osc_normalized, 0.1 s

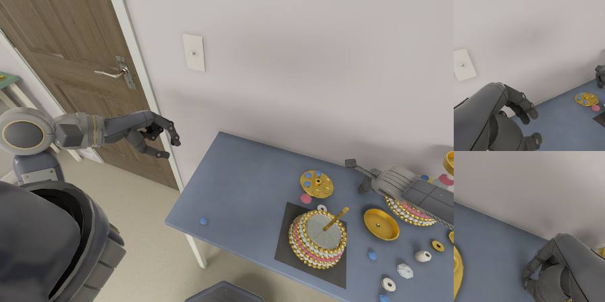R 593 -282 13, 1 0 -100, 94 -34 1, 0, tips 12 42 122, 17 51 124, 6 44 69, -10 40 61, -21 39 56. L 340 263 283, 17 -54 -82, -94 17 -31, 19, tips 15 -30 124, 24 -64 125, 6 -64 125, -10 -40 66, -21 -40 59. Base. Camera 101 30 630, 60 23 -76, 36 -93 0

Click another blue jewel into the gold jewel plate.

[0.003, -0.001, 0.047, 0.000, 0.000, 0.000, 1.00, 0.000, 0.007, -0.002, 0.002, -0.012, -0.002, 0.000, 0.000, 0.000, 0.000, 0.000, 0.000, 0.000, 0.000, 0.000, 0.004, -0.001, -0.001, 0.000, 0.000, 0.000, 0.59, 0.000, 0.000, 0.000, 0.000, 0.000, 0.000, 0.000, 0.000, 0.000, 0.000, 0.000, 0.000, 0.000, 0.000, 0.000, 0.000, 0.000, 0.000]
